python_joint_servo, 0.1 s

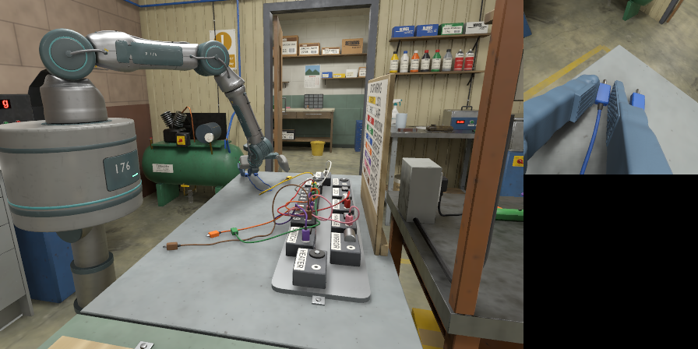R joints -45 83 72 87 52 31, 353 605 879, -41 71 -58, 87 49 -1, 15. Torso joints 411. Base. Camera 735 -749 1237, -22 94 -25, 97 22 -2
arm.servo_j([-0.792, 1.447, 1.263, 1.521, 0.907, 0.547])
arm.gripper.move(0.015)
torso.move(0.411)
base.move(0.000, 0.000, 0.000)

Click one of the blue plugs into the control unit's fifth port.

arm.servo_j([-0.792, 1.437, 1.273, 1.523, 0.906, 0.546])
arm.gripper.move(0.000)
